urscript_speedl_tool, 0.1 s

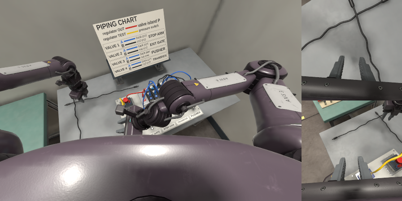R -126 450 114, -70 71 1, 2 0 100, 27. L -451 640 354, -22 97 -3, 14 7 99, 33. Base. Head 0 62. Camera 1564, 0 88 47, 100 0 0

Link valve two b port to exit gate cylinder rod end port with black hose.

speedl(in_tool([0.133, 0.054, 0.053, 0.18, 0.05, -0.18]), a=5) # right
rq_move(175) # right
speedl(in_tool([0.141, -0.013, 0.077, 0.00, 0.65, -0.20]), a=5) # left
rq_move(168) # left
set_base([0.000, 0.000, 0.00])
set_head([0.00, 0.00])
